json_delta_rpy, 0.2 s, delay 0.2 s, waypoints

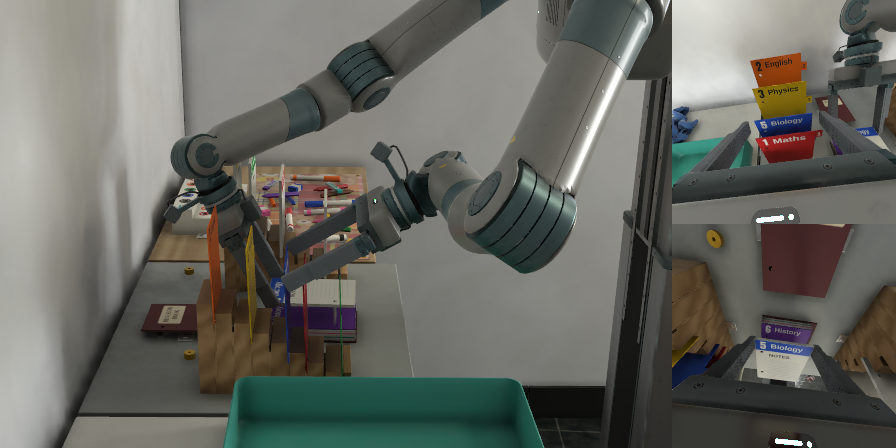R 563 7 77, -47 1 -88, -4 -100 0, 104. L 522 191 197, 87 -1 -50, -1 -100 0, 128. Base. Camera 477 1567 760, -1 -94 -34, -100 1 1

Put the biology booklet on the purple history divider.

{"right": {"position": {"x": 0.9, "y": -2.0, "z": -0.5}, "rotation": {"roll": 0.3, "pitch": -0.3, "yaw": 0.5}, "grip": 0.75}, "left": {"position": {"x": -0.3, "y": -0.3, "z": 0.3}}}
